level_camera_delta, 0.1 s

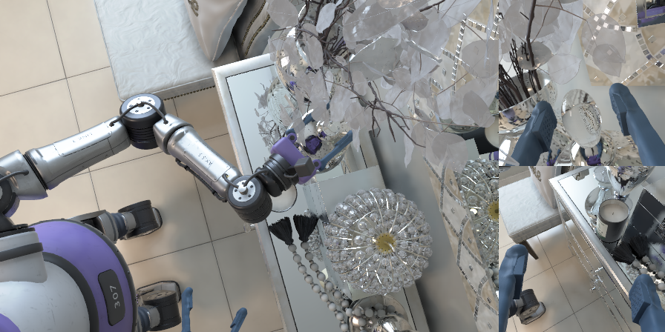R -69 872 -196, 15 65 74, 89 23 -38, 100. L 156 799 147, 74 7 67, 67 0 -74, 55. Camera 1175, 0 100 9, 100 0 0

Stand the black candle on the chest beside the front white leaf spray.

R500500500 L497500497500501500500
